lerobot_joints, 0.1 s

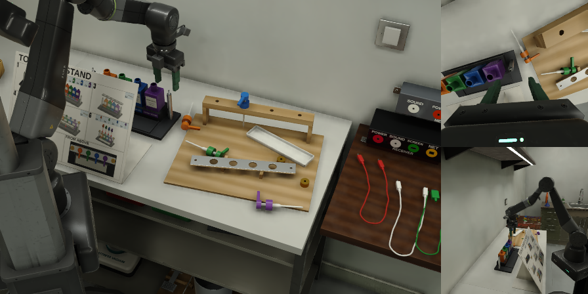R joints 44 41 80 0 59 7, 397 -412 1019, 0 1 -100, -78 -63 0, 60. Torso joints 533. Base. Camera -1065 -189 2095, 71 -19 -67, -25 -97 1
{"j1.pos": 43.8, "j2.pos": 41.0, "j3.pos": 79.8, "j4.pos": 0.3, "j5.pos": 59.3, "j6.pos": 7.0, "grip.pos": 54, "t1.pos": 533.2, "forward.pos": 0.0, "left.pos": 0.0, "turn_left.pos": 0.0}

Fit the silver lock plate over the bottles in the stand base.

{"j1.pos": 48.8, "j2.pos": 41.8, "j3.pos": 81.3, "j4.pos": -0.3, "j5.pos": 57.0, "j6.pos": 11.8, "grip.pos": 54, "t1.pos": 533.2, "forward.pos": 0.0, "left.pos": -0.1, "turn_left.pos": 0.0}
